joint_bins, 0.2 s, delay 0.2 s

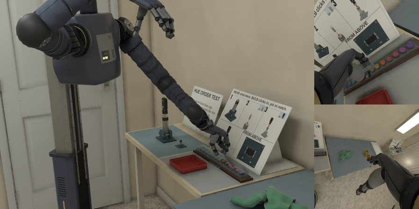R joints 115 67 -72 118 -91 98 -130, 450 -285 604, 0 0 -100, 100 0 0, 96, tips 15 -12 123, 21 106 124, 4 106 125, -13 107 122, -28 104 102. L joints 32 21 -62 81 -1 -87 99, 541 168 59, 3 3 -100, -71 -71 -4, 16, tips 15 -33 123, 23 -64 125, 5 -64 124, -10 -43 56, -22 -42 51. Torso joints 921. Base. Camera 944 -1421 705, -38 89 -25, 92 39 -4

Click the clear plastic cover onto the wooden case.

128 128 128 128 128 128 128 255 128 128 128 128 128 128 128 128 128 128 128 128 128 128 128 128 137 127 161 132 106 126 84 128 129 128 129 128 128 128 127 128 128 128 129 128 129 130 128 128 128 128
